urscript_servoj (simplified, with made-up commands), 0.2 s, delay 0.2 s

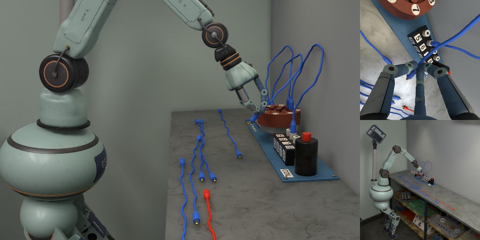R joints 11 20 108 -3 15 51, 560 -121 147, 48 -13 -87, 42 -83 36, 1, tips 0 -14 146, 3 2 147, -6 4 142. Torso joints 276. Base. Camera 331 -1282 432, 0 97 -25, 100 -1 -5
servoj([0.1954, 0.3427, 1.8929, -0.0458, 0.2565, 0.8866])
rq_move(253)
set_thumb([0.000, -0.014, 0.146])
set_index([0.003, 0.002, 0.147])
set_middle([-0.006, 0.004, 0.142])
set_torso([0.276])
set_base([0.000, 0.000, 0.0000])

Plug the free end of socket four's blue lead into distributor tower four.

servoj([0.0817, 0.2785, 2.0709, -0.0121, -0.1913, 1.1722])
rq_move(218)
set_thumb([0.000, 0.011, 0.131])
set_index([-0.027, -0.015, 0.118])
set_middle([0.015, -0.009, 0.124])
